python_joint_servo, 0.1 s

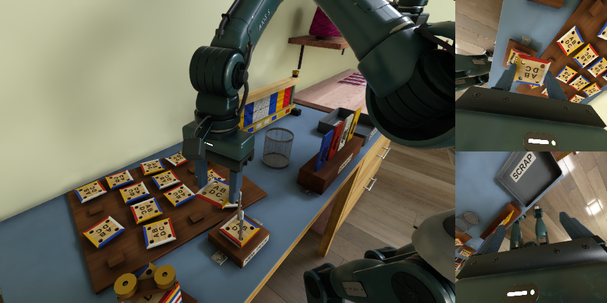R joints 113 35 -86 104 -67 102 -108, 400 -116 302, 0 0 -100, 0 -100 0, 110. L joints 129 14 95 128 -114 -56 -2, 122 524 150, 0 1 -100, 76 66 0, 58. Torso joints 409. Base. Camera -196 607 439, 81 -25 -53, -29 -96 2
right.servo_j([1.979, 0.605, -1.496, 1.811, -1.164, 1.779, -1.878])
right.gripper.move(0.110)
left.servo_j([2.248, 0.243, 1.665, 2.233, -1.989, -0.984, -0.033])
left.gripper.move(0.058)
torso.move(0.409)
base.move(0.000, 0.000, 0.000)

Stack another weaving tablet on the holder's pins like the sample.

right.servo_j([1.978, 0.606, -1.497, 1.812, -1.166, 1.777, -1.879])
left.servo_j([2.308, 0.313, 1.628, 2.263, -2.001, -0.919, -0.273])
left.gripper.move(0.048)
